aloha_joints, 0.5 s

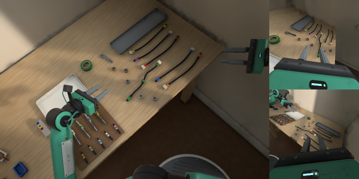R joints 45 8 -27 106 -105 76 -47, 572 72 239, 11 94 -33, 93 2 37, 28. L joints -35 40 64 127 -83 69 -22, 383 526 155, 81 -36 -46, -34 -93 14, 38. Torso joints 525. Camera 130 243 860, 36 19 -91, 23 -97 -11
[-0.613, 0.694, 1.109, 2.215, -1.454, 1.207, -0.392, 0.34, 0.790, 0.141, -0.468, 1.857, -1.832, 1.333, -0.819, 0.25, 0.525]

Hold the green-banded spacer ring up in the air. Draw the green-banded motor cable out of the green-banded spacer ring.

[-0.692, 0.884, 0.976, 2.284, -1.651, 1.264, -0.278, 0.34, 0.922, -0.022, -0.651, 1.546, -1.904, 1.385, -0.888, 0.25, 0.523]
